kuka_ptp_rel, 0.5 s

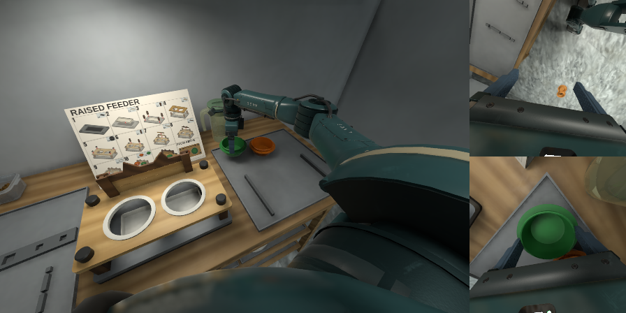R joints 76 44 -79 55 -99 85 -39, 579 -394 82, 0 -1 -100, 76 -65 0, 100. L joints 108 105 -79 132 106 -113 131, 239 411 277, 1 0 -100, -98 -18 -1, 110. Torso joints 399. Base. Head -36 42. Camera 97 -50 534, 60 -44 -67, -59 -81 0

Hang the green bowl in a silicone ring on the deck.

R: PTP_REL {A1 9.64, A2 2.11, A3 2.17, A4 7.31, A5 1.68, A6 12.22, A7 4.90}
R: GRIP(90.1)
L: PTP_REL {A1 -0.02, A2 -0.07, A3 -0.01, A4 -0.04, A5 0.00, A6 0.00, A7 0.04}
